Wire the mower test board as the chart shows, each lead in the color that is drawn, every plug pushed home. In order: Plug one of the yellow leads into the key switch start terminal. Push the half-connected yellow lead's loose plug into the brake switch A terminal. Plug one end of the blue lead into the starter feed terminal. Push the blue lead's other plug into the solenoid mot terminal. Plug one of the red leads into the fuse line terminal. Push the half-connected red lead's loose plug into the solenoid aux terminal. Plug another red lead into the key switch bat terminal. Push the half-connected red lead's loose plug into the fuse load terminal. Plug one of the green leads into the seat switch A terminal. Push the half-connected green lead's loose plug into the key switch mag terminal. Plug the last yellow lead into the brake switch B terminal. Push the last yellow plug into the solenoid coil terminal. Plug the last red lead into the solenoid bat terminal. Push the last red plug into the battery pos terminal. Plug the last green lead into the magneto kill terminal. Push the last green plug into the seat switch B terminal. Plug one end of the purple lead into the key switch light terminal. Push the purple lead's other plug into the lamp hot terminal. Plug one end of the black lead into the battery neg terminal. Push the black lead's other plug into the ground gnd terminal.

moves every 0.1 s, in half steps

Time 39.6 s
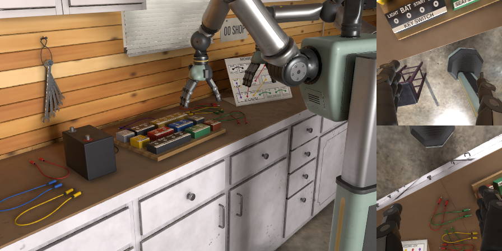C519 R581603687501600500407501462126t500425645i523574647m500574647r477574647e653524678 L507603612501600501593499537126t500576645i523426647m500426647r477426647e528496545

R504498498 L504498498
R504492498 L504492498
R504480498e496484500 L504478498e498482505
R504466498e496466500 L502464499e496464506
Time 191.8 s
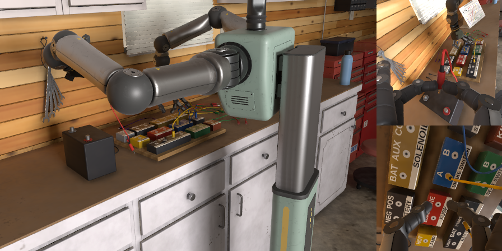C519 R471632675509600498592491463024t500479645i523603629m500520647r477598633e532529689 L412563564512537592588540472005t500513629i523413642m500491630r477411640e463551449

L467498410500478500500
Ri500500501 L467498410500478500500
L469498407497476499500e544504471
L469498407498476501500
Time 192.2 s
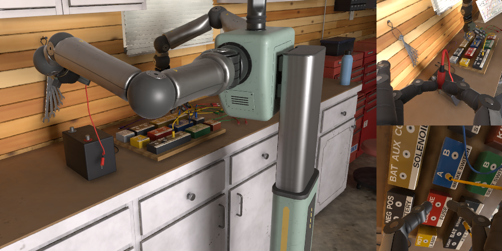C519 R471632675509600498592491463024t500479645i523603629m500520647r477598633e532529689 L403562544496538592591539488005t500513629i523413642m500491630r477411640e476551441

L471498419500480500500
Ri500501499 L476500432500484500500
L483498453500488500500
R503500501 L491496471500492500500
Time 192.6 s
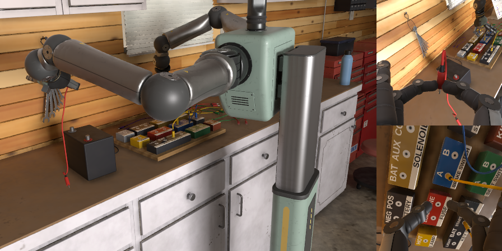C519 R471632675509600498592491463024t500479645i523601631m500520647r477598633e532529689 L398563530486537592592539498005t500513629i523413642m500491630r477411640e483551438

L498496486
hold
hold
hold
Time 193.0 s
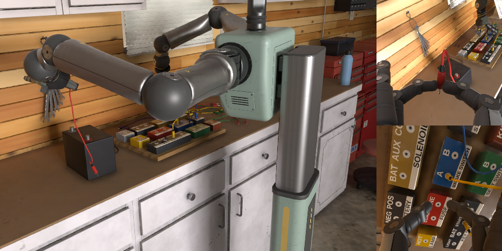C519 R471632675509600498592491463024t500479645i523601631m500520647r477598633e532529689 L397563529485538591592539499005t500513629i523413642m500491630r477411640e484551437

hold
hold
L504498505
hold
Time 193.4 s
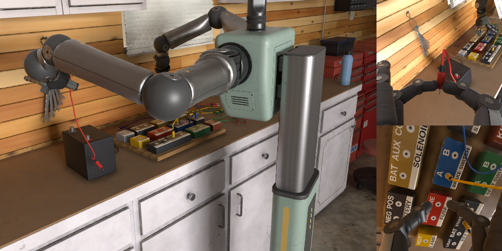C519 R471632675509600498592491463024t500479645i523601631m500520647r477598633e532529689 L397563529485538591592539499005t500513629i523413642m500491630r477411640e484551437

hold
hold
hold
hold
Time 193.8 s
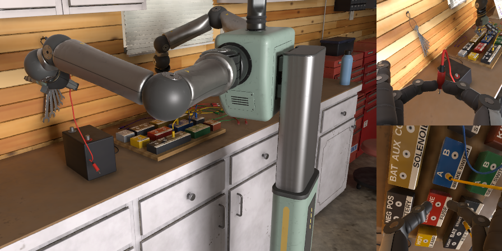C519 R471632675509600498592491463024t500479645i523601631m500520647r477598633e532529689 L397563529485538591592539499005t500513629i523413642m500491630r477411640e483551437

L505506502
L506516504498502501500
L508530510499506503500
L512540514499508503500
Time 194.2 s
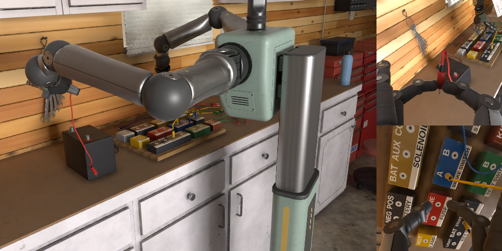C519 R471632675509600498592491463024t500479645i523601631m500520647r477598633e532529689 L398566530486538592592540497005t500513629i523413642m500491630r477411640e484551437

L515550522499512503500
L517552526500514504500
L519554527498516505500
L520552528498518505500
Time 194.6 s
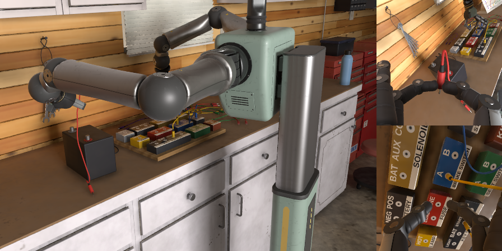C519 R471632675509600498592491463024t500479645i523601631m500520647r477598633e532529689 L402580536496539592589543486005t500513629i523413642m500491630r477411640e481551438

L520552528498518505500
L519552527498516505500
L519552527498516505500
L519552527498516505500
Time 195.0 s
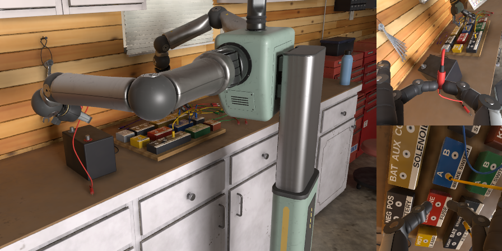C519 R471632675509600498592491463024t500479645i523601631m500520647r477598633e532529689 L406592542507540591585546474005t500513629i523413642m500491630r477411640e476552441

L520552528498516505500
R502498499 L518552529498516505500
R494490490503494503500 L521548535498516505500
R484482476511486506500 L526546543500516504500
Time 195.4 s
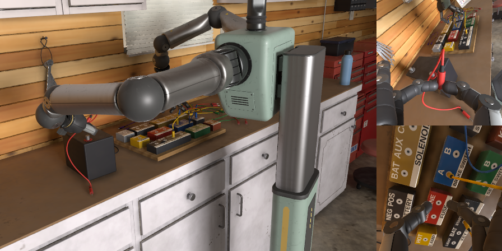C519 R469631674507600500594493466024t500479645i523601631m500520647r477598633e531528689 L410603549516542589579549463005t500513629i523413642m500491630r477411640e469554445

R471468456519474510500 L535542555500514504500
R461456436525466514500e460456449 L541536568499512503500
R450446419530456516500 L548528580499512503500
R445442408531450518500 L552524589500510504500
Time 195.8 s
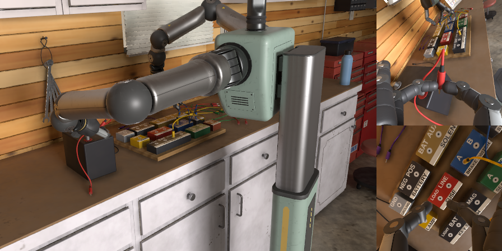C519 R459621659494598520600507494024t500479645i523601631m500520647r477598633e524519678 L419612565524542587574550455005t500513629i523413642m500491630r477411640e462557450

R444442400528446517500 L554522595500510504500e458514539
R448442398524446516500 L555522597499510503500e454514547
R452446399518444517500 L548518586501508502500e456516546
R456450397512442519500 L540518572501506502500
